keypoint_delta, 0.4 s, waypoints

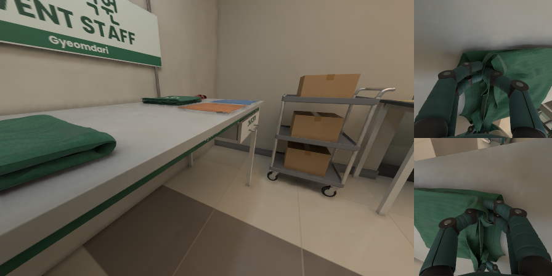R -320 55 -38, 15 95 26, -49 30 -82, 0, tips 0 -6 143, 12 7 145, -12 7 145. L -491 53 64, 15 95 27, 49 -31 82, 0, tips 0 9 143, 12 -8 145, -12 -8 144. Base. Head -34 20. Camera 899, 0 34 94, 100 0 0

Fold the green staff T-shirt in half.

R501502501501499501493503487t500491502i500507501m500507501 L501502501498502495497501494t500496498i500502499m500502499 E500500
